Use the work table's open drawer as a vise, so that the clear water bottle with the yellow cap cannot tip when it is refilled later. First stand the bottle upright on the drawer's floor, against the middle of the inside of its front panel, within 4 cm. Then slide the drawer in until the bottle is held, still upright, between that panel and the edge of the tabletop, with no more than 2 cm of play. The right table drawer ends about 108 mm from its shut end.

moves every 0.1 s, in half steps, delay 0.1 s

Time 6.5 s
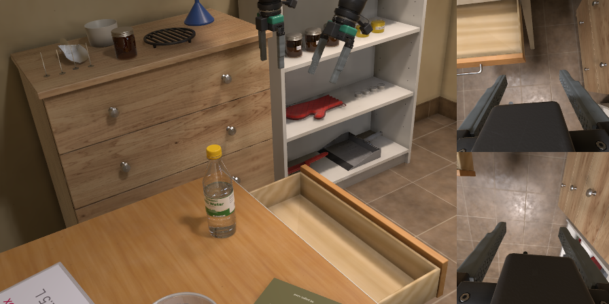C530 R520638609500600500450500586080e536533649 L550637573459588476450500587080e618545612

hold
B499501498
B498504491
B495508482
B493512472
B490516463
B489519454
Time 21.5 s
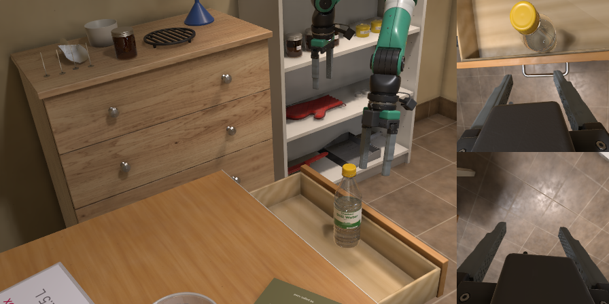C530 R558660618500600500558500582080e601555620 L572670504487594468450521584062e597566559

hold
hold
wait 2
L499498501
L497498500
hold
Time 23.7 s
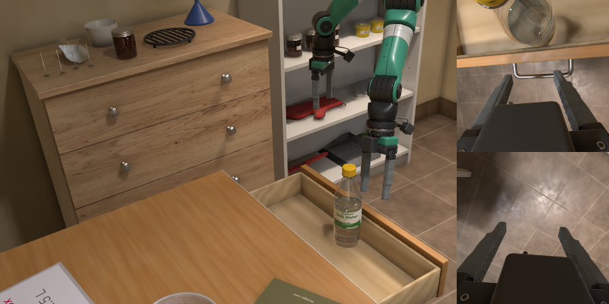C530 R559678618499600500558500582080e597567620 L572689504488594468451522584062e597582558

R500556500e511568500 L500554500e501558504
R497542500e537582500 L500542500e504550510
R500524500
hold
hold
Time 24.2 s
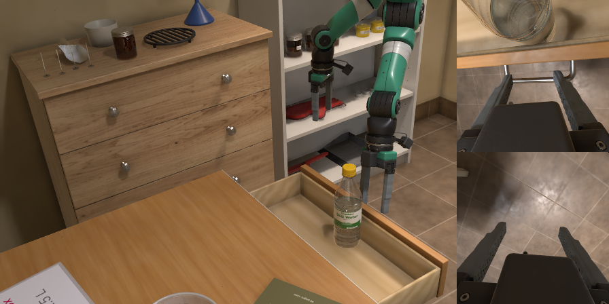C530 R558687618500600500558500582080e601582620 L572697504489594468451522584062e598593559

hold
hold
hold
L496500499
L485500493
L469500483
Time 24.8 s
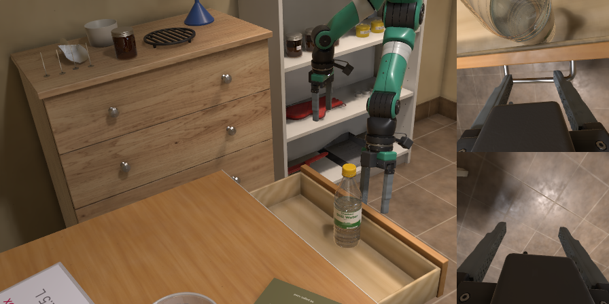C530 R558687618500600500558500582080e602583620 L572698504489594468451522584062e598593559

L449500471
L434500461500500503500
L423500455
L413498451
L413498451
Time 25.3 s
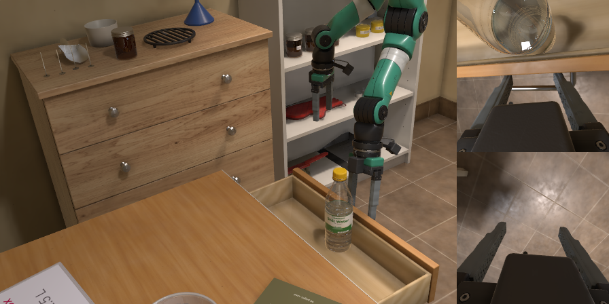C530 R559687618500600500558500582080e602583620 L561698498488594468451522584062e597595551

L413498451
L417498452500500503500
L424496457
L438498465
L451498473
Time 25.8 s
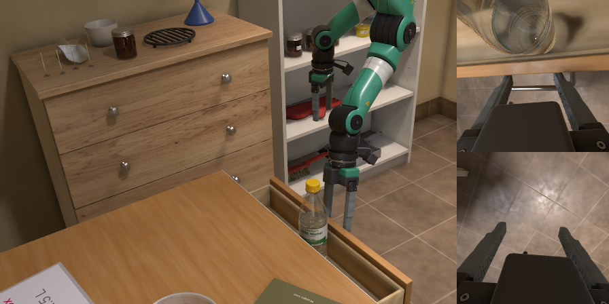C530 R559687618500600500558500582080e602583620 L545698488487594468451522584062e586596538

L465500481
L475498486501500501500
hold
hold
hold
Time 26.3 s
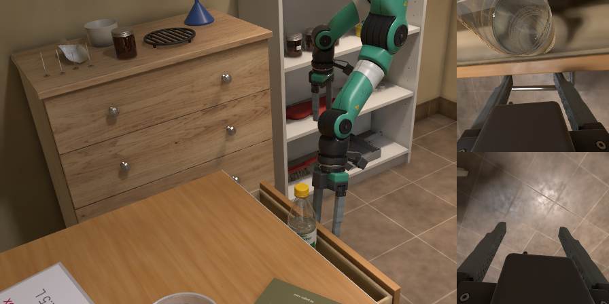C530 R559687618500600500558500582080e602583620 L540698485487594469451521585062e579596533

L518492510499500501518
L544484525
L574470542
L594462553
L590454552
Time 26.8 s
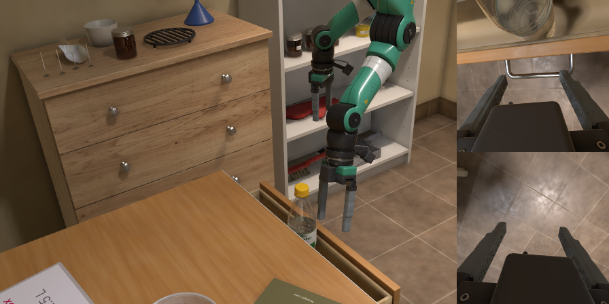C530 R558687618500600500558500582080e602583620 L546695489487594468451521584080e586596538

L577454545
L552468530
L528482517
hold
hold
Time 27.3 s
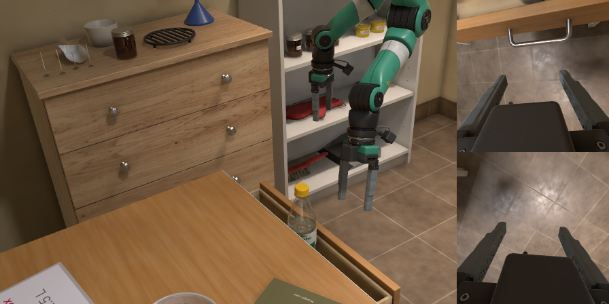C530 R558687618500600500558500582080e602583620 L558687496486594468451521584080e599594553

hold
hold
hold
hold
hold
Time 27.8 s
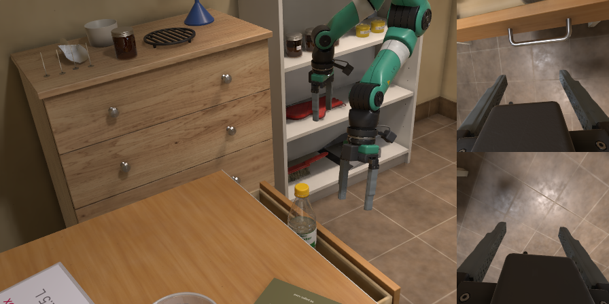C530 R558687618500600500558500582080e602583620 L558687496487594468451521584080e599594553

hold
hold
hold
hold
hold
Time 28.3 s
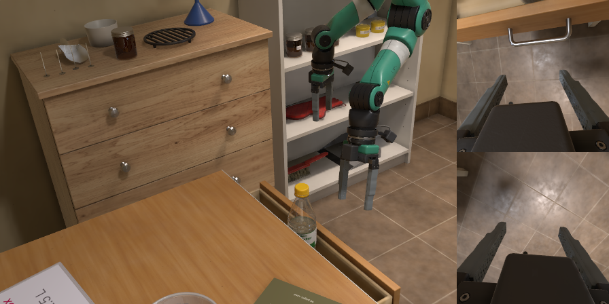C530 R558687618500600500558500582080e602583620 L558687496487594468451521584080e599594553

done
